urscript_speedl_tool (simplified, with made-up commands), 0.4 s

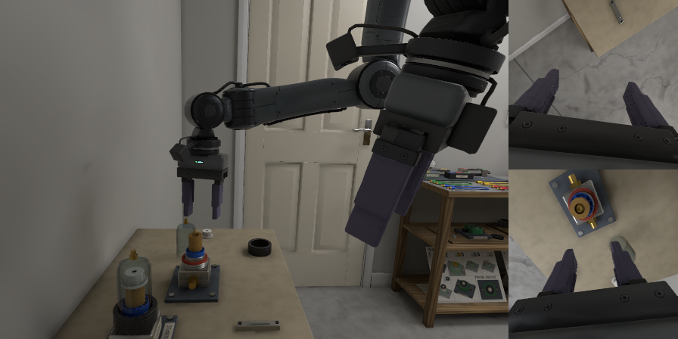R -103 210 611, -1 100 -3, -99 -1 16, 51. L 128 91 279, -20 97 15, 61 0 79, 94. Base. Camera 344, 1 19 98, 100 -4 0

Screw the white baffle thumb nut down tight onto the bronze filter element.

right: speedl(in_tool([-0.107, 0.023, 0.014, 0.03, -0.05, -1.96]), a=5)
right: rq_move(117)
left: speedl(in_tool([0.000, 0.000, 0.000, 0.00, 0.00, 0.00]), a=5)
left: rq_move(0)
set_base([0.000, 0.000, 0.000])
